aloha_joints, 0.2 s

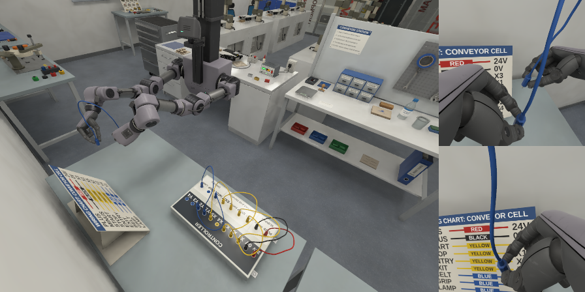R joints 84 -11 30 17 -65 44, 814 -39 301, 12 71 -70, 96 -26 -10, 0, tips 13 36 124, 21 58 126, 5 44 66, -12 42 59, -27 39 53. L joints 87 -5 33 37 -89 23, 736 53 327, -27 -66 -71, -96 20 18, 2, tips 14 -34 125, 21 -58 126, 5 -44 66, -12 -42 59, -28 -39 54. Torso joints 338. Base. Camera 1084 775 936, -63 -37 -68, -55 83 6
[1.526, -0.095, 0.576, 0.645, -1.546, 0.399, 0.02, 0.014, -0.034, 0.125, 0.021, -0.058, 0.126, 0.005, -0.044, 0.066, -0.012, -0.042, 0.059, -0.028, -0.039, 0.054, 1.471, -0.193, 0.518, 0.293, -1.139, 0.760, 0.00, 0.013, 0.036, 0.124, 0.021, 0.058, 0.126, 0.005, 0.044, 0.066, -0.012, 0.042, 0.059, -0.027, 0.039, 0.053, 0.338, 0.000, 0.000, 0.000]

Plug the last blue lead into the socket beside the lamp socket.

[1.525, -0.095, 0.580, 0.645, -1.547, 0.399, 0.00, 0.016, -0.039, 0.123, 0.021, -0.052, 0.124, 0.005, -0.044, 0.066, -0.012, -0.042, 0.058, -0.028, -0.039, 0.053, 1.471, -0.193, 0.517, 0.293, -1.139, 0.759, 0.00, 0.014, 0.039, 0.123, 0.021, 0.053, 0.124, 0.005, 0.044, 0.066, -0.012, 0.042, 0.059, -0.028, 0.039, 0.053, 0.338, 0.000, 0.000, 0.000]
